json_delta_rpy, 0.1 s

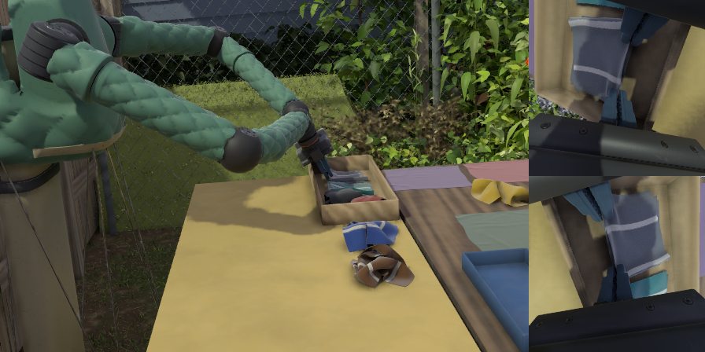R 782 226 39, 41 18 -90, 91 4 42, 3. L 778 314 39, 42 -14 -89, -91 -4 -42, 4. Base. Camera 717 -2038 679, -6 96 -27, 100 4 -8

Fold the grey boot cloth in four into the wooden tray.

{"right": {"position": {"x": -2.5, "y": -0.2, "z": 4.7}, "rotation": {"roll": 0.2, "pitch": 0.4, "yaw": 0.0}, "grip": 0.13}, "left": {"position": {"x": -1.7, "y": -0.4, "z": 4.5}, "rotation": {"roll": 0.0, "pitch": 0.4, "yaw": 0.0}, "grip": 0.16}}
